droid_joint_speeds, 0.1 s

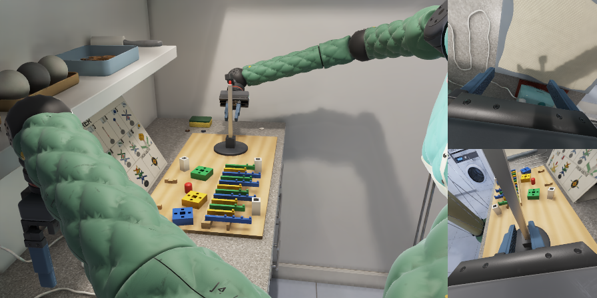R joints 35 76 -50 73 -37 85 -107, 669 -667 137, 2 87 -50, 100 -3 0, 26. L joints 70 50 -68 99 78 -98 46, 808 303 245, 0 0 -100, 0 100 0, 110. Torso joints 874. Base. Camera 488 787 642, 13 -91 -40, -99 -14 -2

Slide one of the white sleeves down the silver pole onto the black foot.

[-0.11, 0.36, 0.04, 0.21, 0.09, 0.10, -0.10, 0.76, 0.00, 0.00, 0.00, 0.00, 0.00, 0.00, 0.00, 0.00, -0.001, 0.000, 0.000, 0.00]
